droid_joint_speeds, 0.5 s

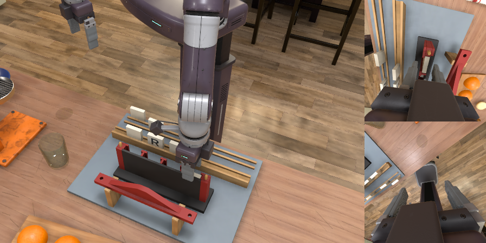R joints -29 18 10 119 0 33 29, 350 -28 258, 0 0 -100, 0 -100 0, 94. L joints 43 35 31 84 0 30 71, 365 477 137, 0 0 -100, 91 41 0, 38. Torso joints 906. Base. Camera 738 855 892, -45 -50 -74, -76 66 1

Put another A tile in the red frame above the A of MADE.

[0.00, 0.00, 0.00, 0.00, 0.00, 0.00, 0.00, 0.00, -0.36, -0.40, 0.27, 0.53, -0.01, -0.39, 0.38, 0.60, 0.000, 0.000, 0.000, 0.000]
